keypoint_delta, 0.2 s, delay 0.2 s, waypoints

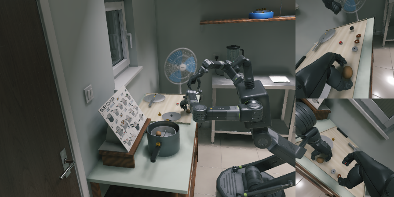R 345 709 1896, 0 100 0, -99 0 11, 46, tips 15 16 124, 24 77 125, 6 77 125, -10 40 66, -21 39 60. L 277 871 1808, 16 98 7, 44 0 -90, 59, tips 15 -10 124, 24 -84 125, 6 -84 125, -10 -40 67, -21 -39 60. Base. Camera 911, -3 38 92, 100 7 0

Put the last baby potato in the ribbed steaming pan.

R499500500502500500502500500t500500500i500500500m500500500r500501499l500500500 L500502499488501524512500476t500486500i500515500m500515500r500500500l500499499 B500500500
